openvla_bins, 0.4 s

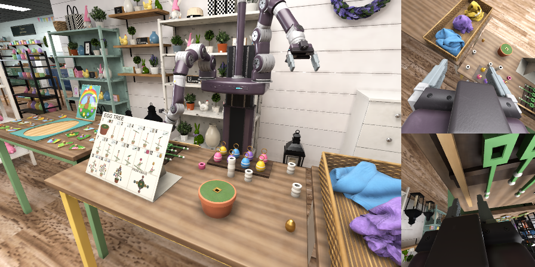R -242 15 1228, -50 69 52, -41 34 -85, 42. L 456 -291 867, -2 90 -44, -100 -1 4, 94. Base. Camera 1269, -1 -93 -36

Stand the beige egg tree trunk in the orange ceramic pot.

116 144 140 128 128 128 113 127 128 128 128 128 128 255 128 128 128
